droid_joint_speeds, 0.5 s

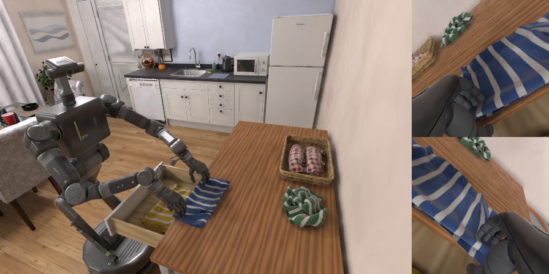R joints 46 13 -37 71 13 -66 32, 644 -130 877, 9 0 -100, 100 0 9, 49, tips 15 15 125, 21 79 125, 4 79 125, -13 80 122, -27 82 110. L joints 61 10 -58 56 27 -63 41, 665 84 881, 2 1 -100, -100 1 -2, 42, tips 15 -18 124, 21 -75 125, 4 -75 125, -13 -76 122, -28 -78 109. Torso joints 345. Base. Camera 1093 -769 1674, -35 81 -48, 93 37 -6

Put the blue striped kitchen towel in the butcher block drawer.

[-0.02, 0.00, 0.00, 0.01, -0.03, 0.03, 0.02, 0.49, 0.000, 0.000, 0.000, 0.000, 0.000, 0.000, 0.000, 0.000, 0.000, 0.000, 0.000, 0.000, 0.000, 0.000, 0.000, -0.01, 0.00, 0.00, 0.00, -0.01, 0.01, 0.01, 0.57, 0.000, 0.000, 0.000, 0.000, 0.000, 0.000, 0.000, 0.000, 0.000, 0.000, 0.000, 0.000, 0.000, 0.000, 0.000, 0.000, 0.000, 0.000, 0.000]
